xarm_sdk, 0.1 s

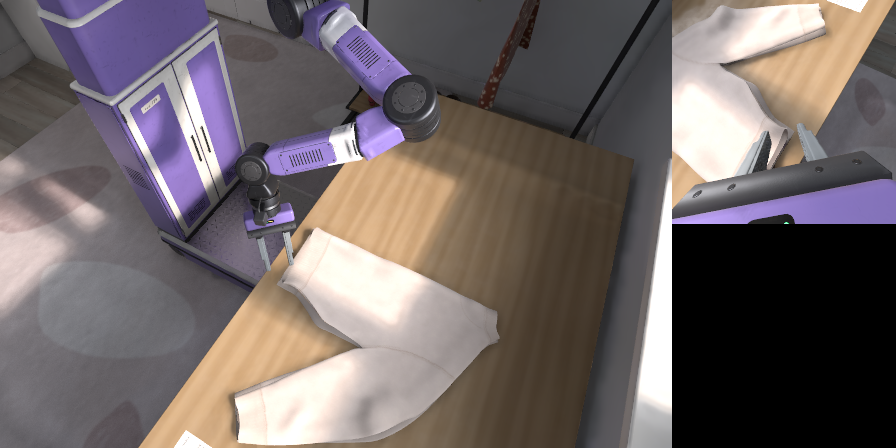R 466 -412 100, 29 -29 -91, -71 -71 0, 45. Camera 842 -808 1016, -28 50 -82, 88 48 0
arm.set_servo_cartesian([465.7, -412.2, 99.9, -180.0, -24.1, -45.2])
arm.set_gripper_position(349)

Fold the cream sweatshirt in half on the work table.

arm.set_servo_cartesian([481.4, -417.6, 79.9, -178.3, -22.8, -45.8])
